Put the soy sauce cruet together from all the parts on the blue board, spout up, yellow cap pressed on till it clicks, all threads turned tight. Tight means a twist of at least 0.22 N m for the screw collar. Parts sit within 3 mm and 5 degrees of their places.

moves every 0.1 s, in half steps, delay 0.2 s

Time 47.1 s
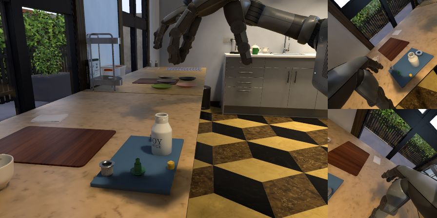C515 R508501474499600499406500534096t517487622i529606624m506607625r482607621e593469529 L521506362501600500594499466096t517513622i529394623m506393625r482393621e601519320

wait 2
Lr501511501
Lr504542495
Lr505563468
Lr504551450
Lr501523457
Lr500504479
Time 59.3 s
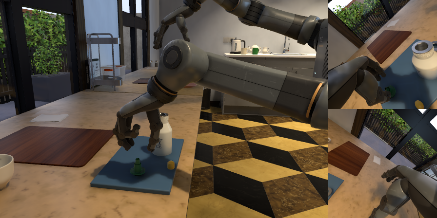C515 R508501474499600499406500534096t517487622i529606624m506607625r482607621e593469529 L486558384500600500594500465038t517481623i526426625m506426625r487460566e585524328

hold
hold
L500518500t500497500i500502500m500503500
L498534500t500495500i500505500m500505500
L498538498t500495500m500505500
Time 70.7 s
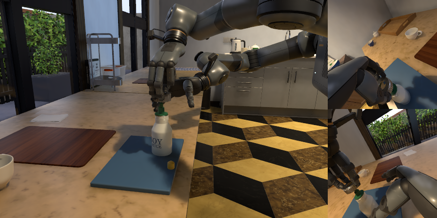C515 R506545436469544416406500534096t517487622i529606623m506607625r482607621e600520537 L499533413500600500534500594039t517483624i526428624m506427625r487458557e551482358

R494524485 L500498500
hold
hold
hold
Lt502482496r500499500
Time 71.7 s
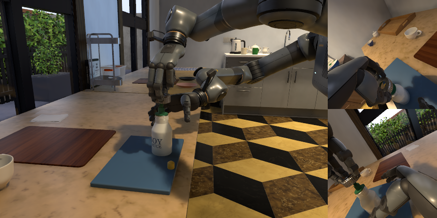C515 R504553429467537413406500535092t517492623i528600625m506601625r483601621e600532530 L498534413500600500534500594039t517483623i526428624m506427625r486457557e551482358

R481528446t500504500i500497500m500498500 L500524498e499494504
R487518465t500501500i500498500r500498500 L500516500
R494508485500500500500m500499500 L502506502
hold
hold
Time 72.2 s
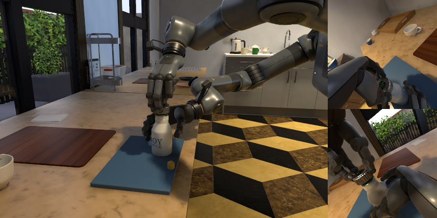C515 R498560416467537413406500535078t517500624i528593625m506595625r483594621e595535515 L498541412500600500534500594039t517483623i526428624m506427625r486457557e551479358

hold
L500502498
hold
L500504500
L500504500
L500504500
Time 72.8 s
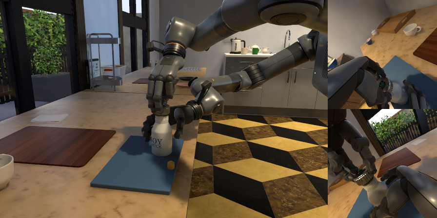C515 R498560416468537413406500535078t517499624i528593625m506595625r483594621e595535515 L498541412500600500534500594039t517483623i526428624m506427625r486457557e551480358

L500504500
L502502500
hold
L502502500
L502506500
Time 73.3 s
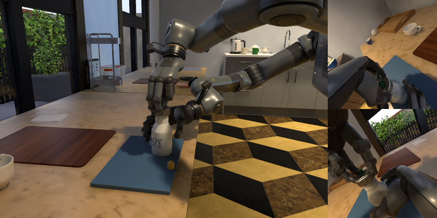C515 R498560416468537413406500535078t517499624i528593625m506595625r483594621e595535515 L498542412500600500534500594039t517483623i526428624m506427625r486457557e551480358

L502508500
L500506500
hold
hold
Rt500503500i500497500m500497500r500498500 L500502500500506500500
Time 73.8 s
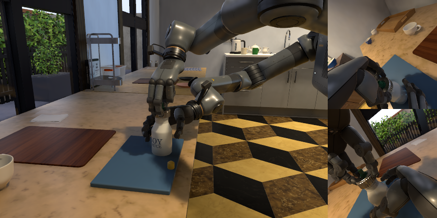C515 R498560416468537413406500535078t517499624i528593625m506595625r483594621e595535515 L498544412500600500534500594039t517483623i526428624m506427625r486457557e551481358

Rt500505500i500495500m500495500r500495500 L500502500500514500500
Ri500495500m500495500 L500502500500520500500
Rt500504500i500495500m500495500r500495500 L500502502500526500500
Rt500504500i500495500m500495500r500495500 L502502502500542500500
Rt500504500i500495500m500495500r500495500 L502504502500560500500
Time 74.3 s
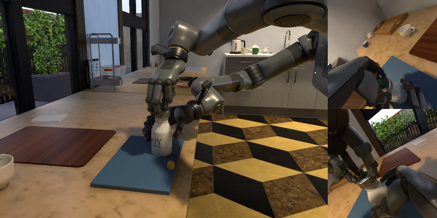C515 R498560416468537413406500535069t517504624i527588625m506590625r484590621e595535515 L498544412500600499544501590039t517483623i526428624m506427625r486457557e552481357

Rt500504500i500495500m500495500r500495500 L502504500500580500500
Rt500504500i500495500m500495500r500495500 L504504501500592500500e554488434
Rt500504500i500495500m500495500r500495500 L504504501500598500500
Rt500499500i500495500m500495500r500495500 L504504501500600498500
Ri500499500m500495500r500495500 L506504499500600500500
